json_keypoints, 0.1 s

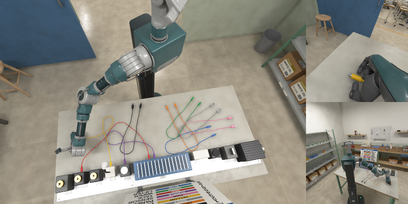R 32 -693 -4, -15 -38 -91, -93 37 0, 12, tips 18 28 106, 18 66 107, 6 44 74, -10 40 66, -22 39 59. Base. Camera 491 -356 1142, -31 23 -92, 58 82 1
{"arm": {"points": [49.3, -647.0, 105.5, 46.5, -698.6, -4.0, 16.7, -686.6, -4.1], "thumb": [17.5, 27.7, 105.9], "index": [17.8, 66.0, 107.4], "middle": [6.1, 43.5, 74.0], "ring": [-9.7, 40.0, 65.8], "little": [-21.7, 39.3, 59.3]}, "base": [0.0, 0.0, 0.000]}

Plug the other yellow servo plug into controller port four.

{"arm": {"points": [49.0, -647.3, 103.0, 45.5, -698.4, -6.6, 17.2, -687.0, -6.8], "thumb": [17.5, 29.8, 106.8], "index": [17.7, 64.2, 108.3], "middle": [6.5, 43.1, 74.0], "ring": [-9.8, 40.1, 65.4], "little": [-21.6, 39.3, 59.4]}, "base": [-0.1, 0.0, 0.000]}
